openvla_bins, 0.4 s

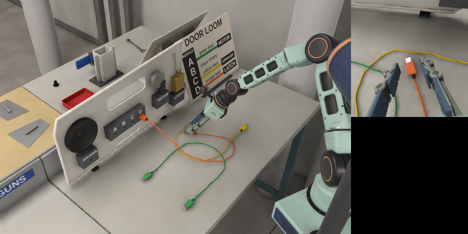R 74 38 1585, -56 53 64, 24 -64 73, 44. Base. Camera 1113, 0 -76 -65

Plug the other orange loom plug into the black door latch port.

131 132 133 128 118 120 69 128 128 128
